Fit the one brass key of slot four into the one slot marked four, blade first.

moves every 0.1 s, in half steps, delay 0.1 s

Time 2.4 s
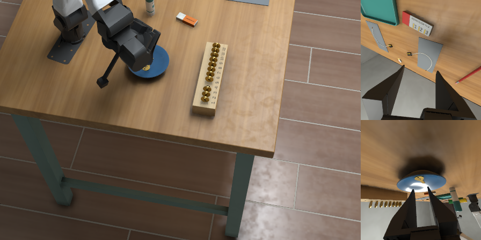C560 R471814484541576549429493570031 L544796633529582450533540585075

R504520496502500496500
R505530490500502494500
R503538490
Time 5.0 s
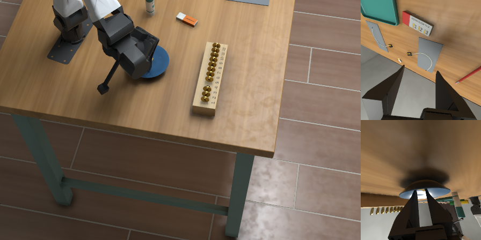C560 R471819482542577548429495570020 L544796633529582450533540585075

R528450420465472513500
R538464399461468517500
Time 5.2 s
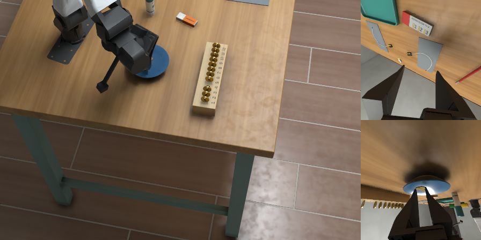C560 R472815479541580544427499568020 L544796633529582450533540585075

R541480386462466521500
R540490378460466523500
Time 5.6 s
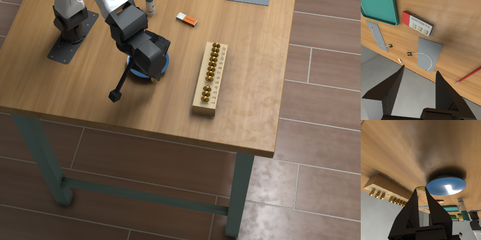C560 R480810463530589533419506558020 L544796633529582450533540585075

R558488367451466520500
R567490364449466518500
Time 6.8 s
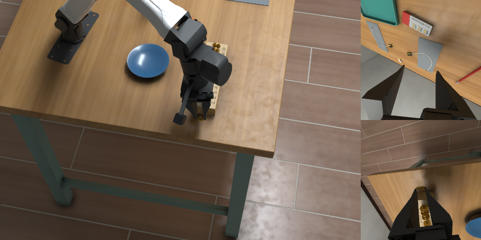C560 R507812435513599496404513526020 L544796633529582450533540585075

hold
hold
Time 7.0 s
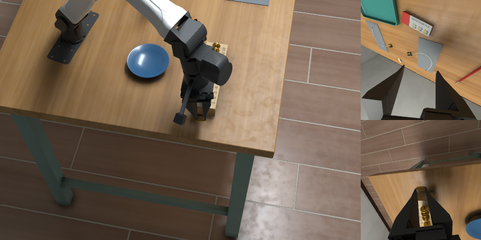C560 R507812435512599494404513526020 L544796633529582450533540585075

hold
R512500519501502492496
R512498545507504485509
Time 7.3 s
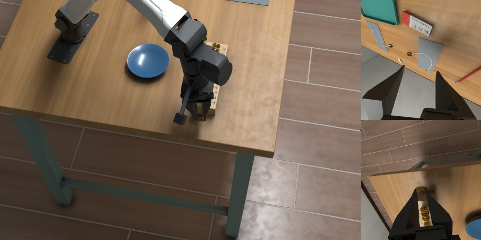C560 R507812435512599494404514526020 L544796633529582450533540585075

R511488561519502480500
R506476572530498478500
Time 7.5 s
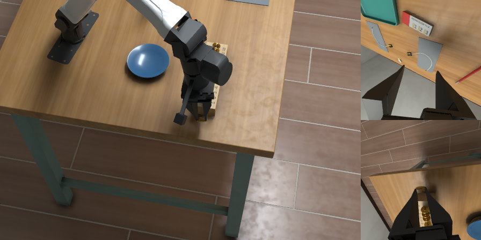C560 R507813436513599495405514526020 L544796633529582450533540585075

R509468561538498477500
R512468545544498478500
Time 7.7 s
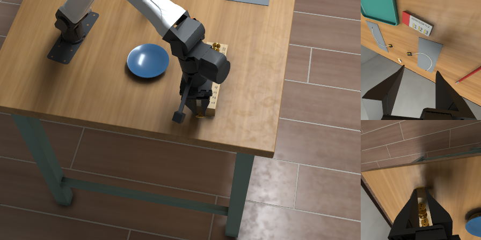C560 R507814440516599500405515527021 L544796633529582450533540585075

R509476541545498482509
R507472536539496487500
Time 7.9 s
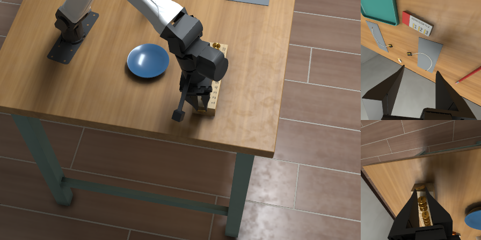C560 R508812443520598508406517528021 L544796633529582450533540585075

R507458534529498490500
R503448538521498492500
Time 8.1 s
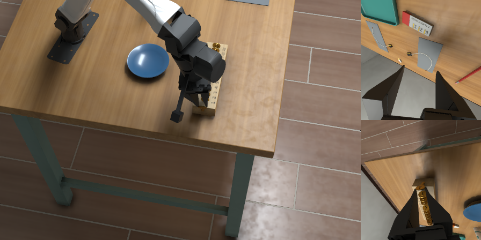C560 R508808444525596515407519530021 L544796633529582450533540585075

R502438530516500495500
R503426516507504493500
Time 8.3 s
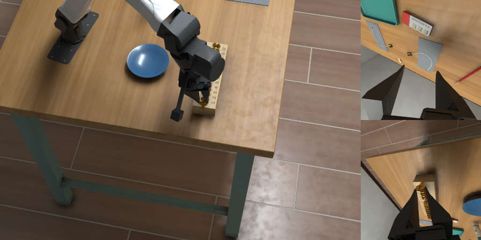C560 R509807445525595518407519530021 L544796633529582450533540585075

R516408505497506486500
R531400506486506481500
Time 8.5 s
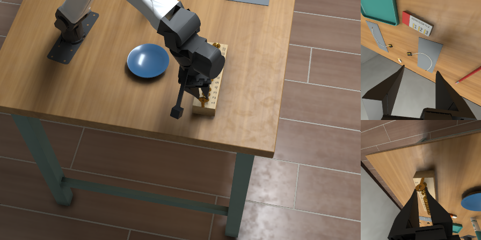C560 R509804446526595520407519530021 L544796633529582450533540585075

R529418534
R521440567
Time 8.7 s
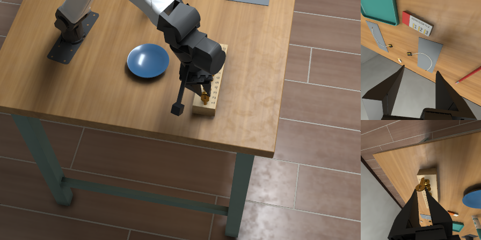C560 R510800446528594518407522531021 L544796633529582450533540585075

R518458595491500489500
R509484608496496494500
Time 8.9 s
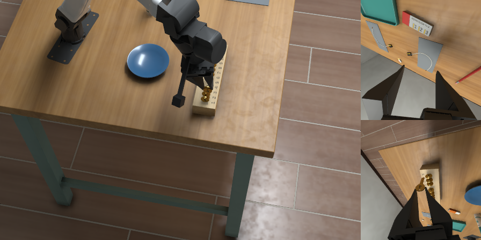C560 R512795449532594516408526530021 L544796633529582450533540585075

R501516584502498502500
R502534548502502506500
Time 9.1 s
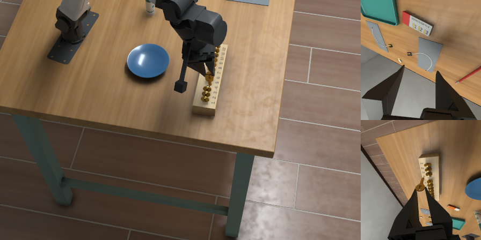C560 R512795460531593517407526528021 L544796633529582450533540585075

R503534518502504506500
R504526502
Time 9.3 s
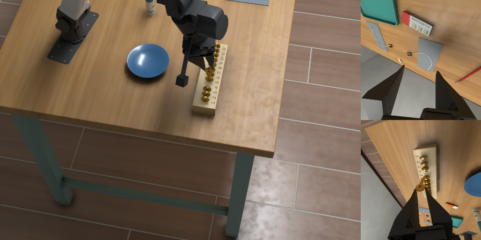C560 R512797462530594518407524528021 L544796633529582450533540585075

hold
hold
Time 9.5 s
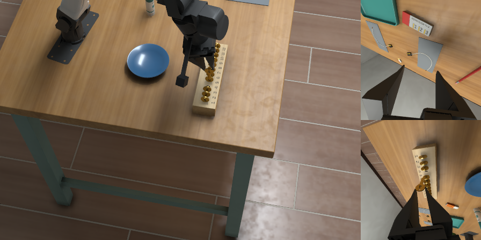C560 R512797462530594518407524528021 L544796633529582450533540585075

hold
R498520498
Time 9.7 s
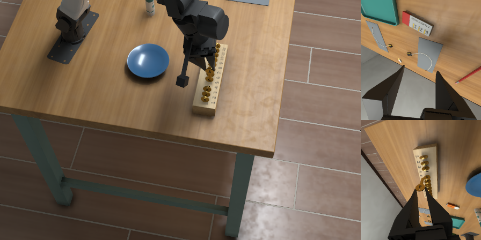C560 R513797462530594518407525528021 L544796633529582450533540585075

hold
hold
R498528498499498508500
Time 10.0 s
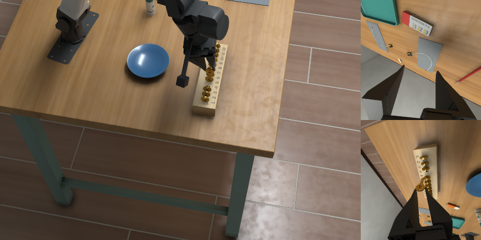C560 R513797462530594518407525528021 L544796633529582450533540585075

R500538498497496512500
R500544500497494512500
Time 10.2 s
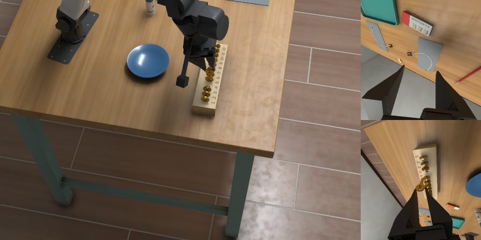C560 R513798462530594518407524528021 L544796633529582450533540585075

R500548502499494514500
R502544504499494512500
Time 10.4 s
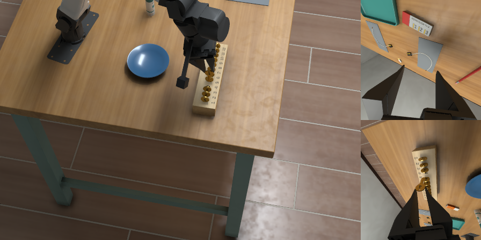C560 R512799462528594517407523528021 L544796633529582450533540585075

R502538502
R500532502501496508500
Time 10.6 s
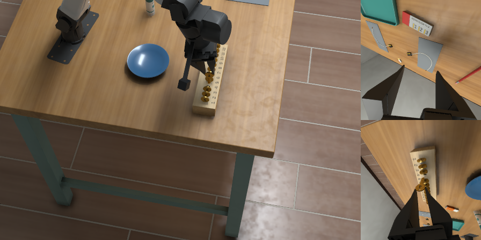C560 R512801462526595518406520527021 L544796633529582450533540585075

R500528500
hold
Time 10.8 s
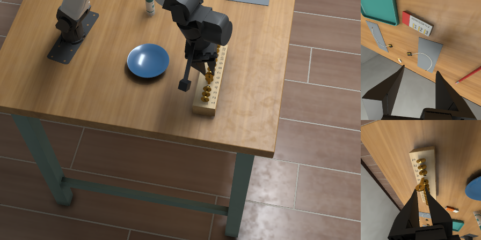C560 R512802462525595518406520527021 L544796633529582450533540585075

hold
hold
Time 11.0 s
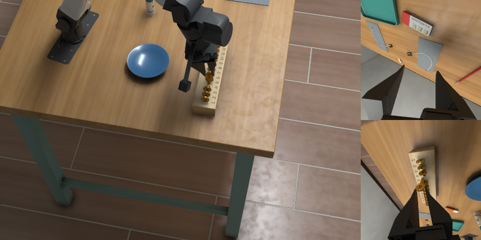C560 R512803462525595518406519527021 L544796633529582450533540585075

R502520502
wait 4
R500524502500496506500
R500528502
R500534502501496508500
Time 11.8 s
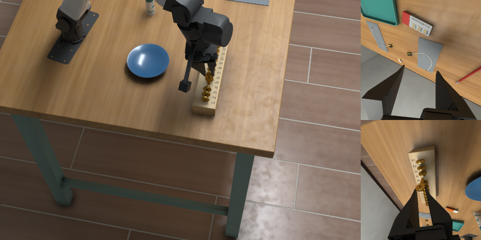C560 R512803462524595518406519527021 L544796633529582450533540585075

R498540502503496510500
R498542502503496510500
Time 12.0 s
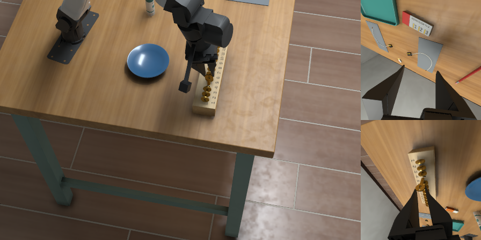C560 R512803462524595518406518527021 L544796633529582450533540585075

R498544504503496510500
R498538504
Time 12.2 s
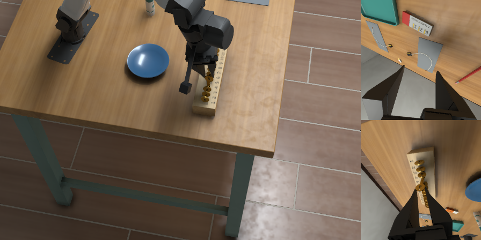C560 R512805462522596519405517527021 L544796633529582450533540585075

hold
R500526502500496506500
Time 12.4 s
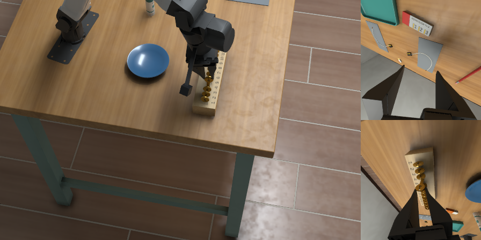C560 R512807462521596520405515527021 L544796633529582450533540585075

hold
hold
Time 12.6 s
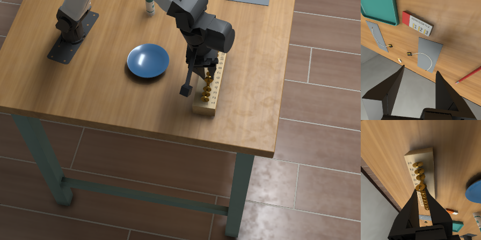C560 R512807462521596520405515527021 L544796633529582450533540585075

R506516500496496498500
R512510497491496491500
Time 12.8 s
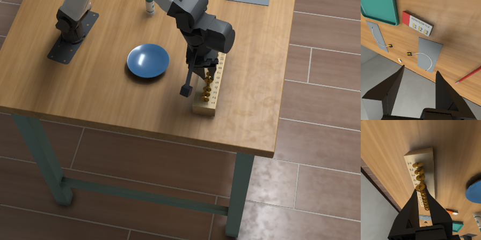C560 R512807462521596520405515527021 L544796633529582450533540585075

R512514497
R508520497
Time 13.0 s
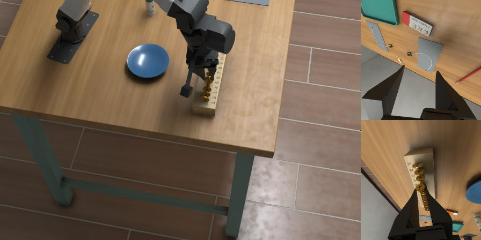C560 R512808462521596520405515527021 L544796633529582450533540585075

R506514500
R502508500
